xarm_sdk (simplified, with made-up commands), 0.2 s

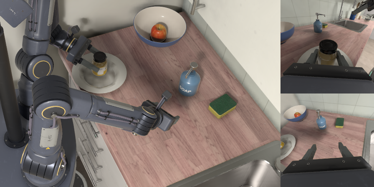R 482 -88 176, 54 54 -64, 68 -73 -5, 76. L 308 249 78, 78 -53 -33, -56 -83 0, 59. Camera 98 -969 1445, 19 60 -78, 98 -20 9
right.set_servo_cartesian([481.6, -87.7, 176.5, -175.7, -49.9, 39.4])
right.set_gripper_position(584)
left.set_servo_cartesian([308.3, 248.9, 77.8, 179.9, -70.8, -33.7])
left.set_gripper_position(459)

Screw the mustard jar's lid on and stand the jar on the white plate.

right.set_servo_cartesian([481.4, -87.8, 176.5, -175.6, -49.9, 39.3])
left.set_servo_cartesian([309.1, 247.3, 68.2, 179.8, -70.9, -33.7])
left.set_gripper_position(382)
